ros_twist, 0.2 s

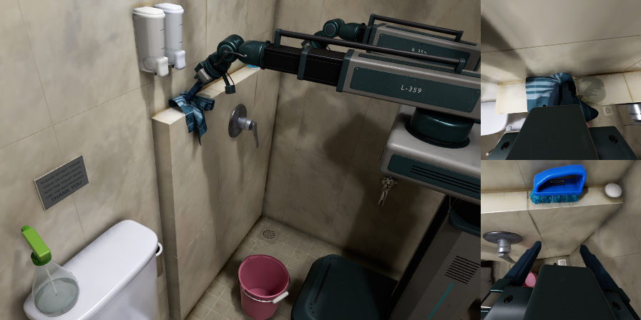R 606 -286 1108, 63 -13 -77, -21 -98 0, 80. L 767 225 1105, 63 -1 -78, -1 -100 0, 4. Camera 154 1061 1565, 36 -74 -56, -88 -48 7

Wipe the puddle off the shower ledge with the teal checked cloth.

right_twist: {linear: {x: 0.000, y: 0.000, z: 0.000}, angular: {x: 0.00, y: 0.00, z: 0.00}}
right_gripper: {position: 0.080}
left_twist: {linear: {x: -0.001, y: -0.005, z: 0.002}, angular: {x: 0.00, y: 0.00, z: 0.00}}
left_gripper: {position: 0.001}
